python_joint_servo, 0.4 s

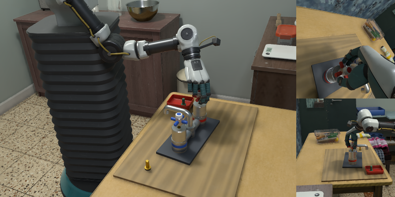R joints 25 -3 76 -37 -88 68, 524 -305 136, -1 1 -100, 34 -94 -1, 39, tips 15 20 125, 24 74 125, 7 74 125, -10 40 66, -21 39 60. Torso joints 410. Base. Camera 512 -1253 682, -16 85 -50, 99 15 -7
arm.servo_j([0.438, -0.050, 1.321, -0.646, -1.528, 1.186])
arm.gripper.move(0.039)
arm.move_thumb(0.015, 0.020, 0.125)
arm.move_index(0.024, 0.074, 0.125)
arm.move_middle(0.007, 0.074, 0.125)
arm.move_ring(-0.010, 0.040, 0.066)
arm.move_little(-0.021, 0.039, 0.060)
torso.move(0.410)
base.move(0.000, 0.000, 0.000)

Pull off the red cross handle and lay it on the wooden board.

arm.servo_j([0.438, -0.050, 1.319, -0.647, -1.526, 1.188])
arm.gripper.move(0.029)
arm.move_thumb(0.015, 0.026, 0.125)
arm.move_index(0.024, 0.070, 0.125)
arm.move_middle(0.007, 0.069, 0.125)
arm.move_ring(-0.010, 0.041, 0.066)
